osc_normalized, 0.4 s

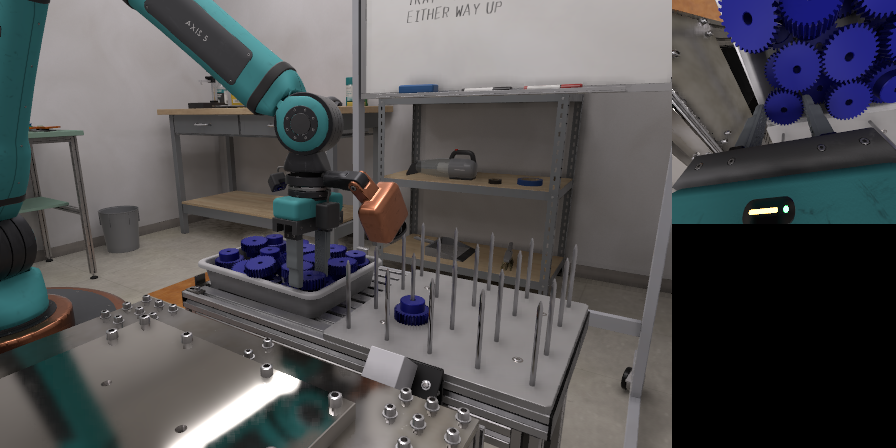R 735 -2 54, -2 -5 -100, 33 94 -5, 50. Camera 960 -615 300, -27 93 -25, 96 28 -1

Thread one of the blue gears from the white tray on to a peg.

[-0.001, 0.003, 0.213, 0.000, 0.000, 0.000, 0.23]
